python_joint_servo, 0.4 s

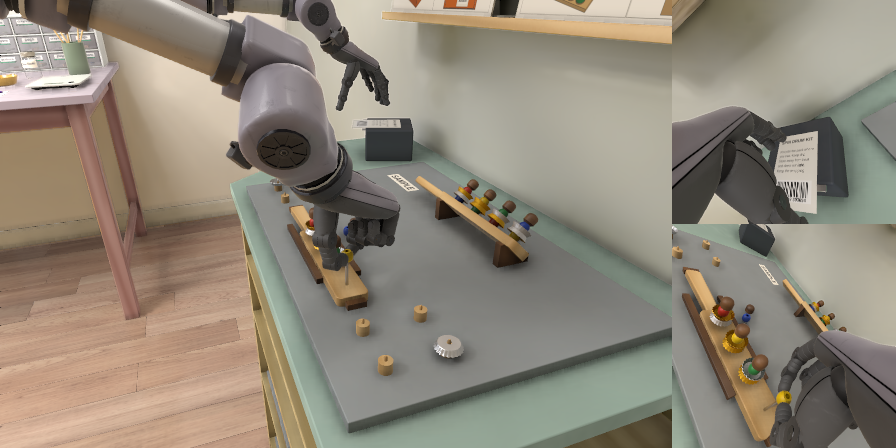R joints -21 48 82 83 -34 -52, 319 -534 60, 0 -1 -100, 92 39 0, 3, tips 15 33 108, 22 57 109, 5 45 65, -12 42 58, -28 39 52. L joints 31 -18 51 155 48 -165, 623 -25 130, 0 0 -100, -100 0 0, 96, tips 15 12 123, 26 -105 124, 5 -106 125, -16 -106 122, -40 -102 103. Torso joints 649. Base. Camera 97 -961 351, 39 81 -45, 90 -44 -2
right.servo_j([-0.367, 0.845, 1.425, 1.444, -0.602, -0.901])
right.gripper.move(0.003)
right.move_thumb(0.015, 0.033, 0.108)
right.move_index(0.022, 0.057, 0.109)
right.move_middle(0.005, 0.045, 0.065)
right.move_ring(-0.012, 0.042, 0.058)
right.move_little(-0.028, 0.039, 0.052)
left.servo_j([0.540, -0.313, 0.896, 2.713, 0.832, -2.877])
left.gripper.move(0.096)
left.move_thumb(0.015, 0.012, 0.123)
left.move_index(0.026, -0.105, 0.124)
left.move_middle(0.005, -0.106, 0.125)
left.move_ring(-0.016, -0.106, 0.122)
left.move_little(-0.040, -0.102, 0.103)
torso.move(0.649)
base.move(0.000, 0.000, 0.000)

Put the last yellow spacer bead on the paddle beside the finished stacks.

right.servo_j([-0.306, 0.787, 1.330, 1.457, -0.627, -0.998])
right.gripper.move(0.000)
right.move_thumb(0.016, 0.036, 0.107)
right.move_index(0.022, 0.054, 0.108)
right.move_little(-0.027, 0.039, 0.052)
